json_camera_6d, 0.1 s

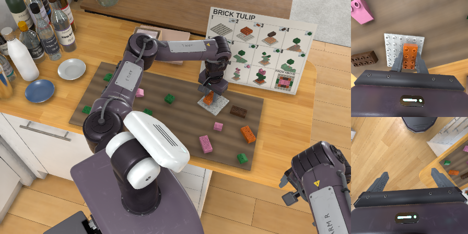R 320 219 873, 0 54 84, -56 -70 45, 110. L 146 -85 1402, 0 54 84, -76 -55 35, 30. Base. Camera 1176, 0 -54 -84
{"right": {"position": [0.320, 0.219, 0.873], "rotation": [-0.829, 0.469, -0.305, -0.559, -0.699, 0.446], "gripper": 0.110}, "left": {"position": [0.146, -0.085, 1.402], "rotation": [-0.648, 0.641, -0.412, -0.762, -0.546, 0.348], "gripper": 0.030}, "base": [0.000, 0.000, 0.000]}

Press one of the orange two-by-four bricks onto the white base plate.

{"right": {"position": [0.320, 0.219, 0.873], "rotation": [-0.829, 0.469, -0.304, -0.559, -0.699, 0.446], "gripper": 0.110}, "left": {"position": [0.146, -0.079, 1.411], "rotation": [-0.648, 0.641, -0.412, -0.762, -0.547, 0.348], "gripper": 0.019}, "base": [0.000, 0.000, 0.000]}
